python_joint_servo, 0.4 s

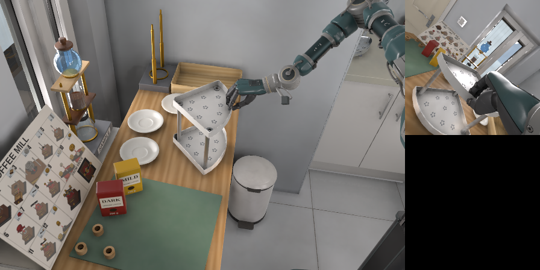R joints -49 95 7 114 -33 -29 120, 497 -377 214, 45 -4 -89, 89 8 45, 0, tips 15 40 123, 21 53 126, 5 52 125, -13 52 121, -27 48 108. Torso joints 894. Base. Camera 603 607 993, 0 -73 -69, -100 -4 5
arm.servo_j([-0.848, 1.660, 0.121, 1.991, -0.578, -0.510, 2.089])
arm.gripper.move(0.000)
arm.move_thumb(0.015, 0.040, 0.123)
arm.move_index(0.021, 0.053, 0.126)
arm.move_middle(0.005, 0.052, 0.125)
arm.move_ring(-0.013, 0.052, 0.121)
arm.move_little(-0.027, 0.048, 0.108)
torso.move(0.894)
base.move(0.000, 0.000, 0.000)

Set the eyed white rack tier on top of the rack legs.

arm.servo_j([-0.948, 1.690, 0.179, 1.980, -0.648, -0.549, 2.171])
arm.move_thumb(0.018, 0.073, 0.106)
arm.move_index(0.018, 0.027, 0.113)
arm.move_middle(0.004, 0.047, 0.122)
arm.move_ring(-0.010, 0.042, 0.116)
torso.move(0.895)
base.move(0.000, 0.000, 0.001)
